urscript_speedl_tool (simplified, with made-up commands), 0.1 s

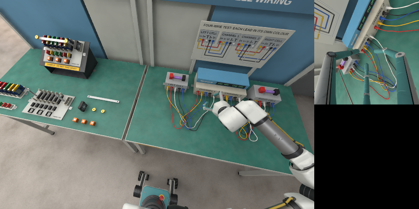R 334 693 402, 15 70 70, -14 72 -68, 55, tips 0 -33 200, 29 17 199, -30 17 199. Base. Camera 889, 0 88 48, 100 1 0

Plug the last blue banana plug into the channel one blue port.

speedl(in_tool([0.000, 0.000, 0.000, 0.00, 0.00, 0.00]), a=5)
rq_move(176)
set_thumb([0.000, 0.000, 0.000])
set_index([0.000, 0.000, 0.000])
set_middle([0.000, 0.000, 0.000])
set_base([0.000, 0.000, 0.00])
